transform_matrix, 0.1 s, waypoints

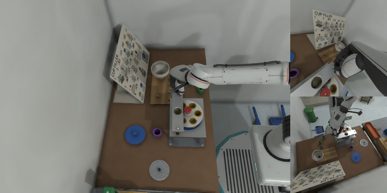R 576 -192 236, 1 1 -100, 44 -90 -1, 19, tips 23 47 176, 33 87 178, 9 88 177, -15 61 79, -31 59 72. Base. Camera 596 445 1173, 13 -53 -84, -99 -8 -10
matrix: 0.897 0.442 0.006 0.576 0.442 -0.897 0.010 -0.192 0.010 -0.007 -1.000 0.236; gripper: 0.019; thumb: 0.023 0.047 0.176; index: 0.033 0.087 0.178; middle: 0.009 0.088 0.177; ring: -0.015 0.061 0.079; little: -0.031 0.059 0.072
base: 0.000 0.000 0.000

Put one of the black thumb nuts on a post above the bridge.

matrix: 0.897 0.443 0.006 0.577 0.442 -0.897 0.010 -0.190 0.010 -0.006 -1.000 0.233; gripper: 0.004; thumb: 0.023 0.058 0.173; index: 0.032 0.081 0.176; middle: 0.009 0.083 0.176; ring: -0.014 0.060 0.080; little: -0.030 0.059 0.073
base: 0.000 0.000 -0.001
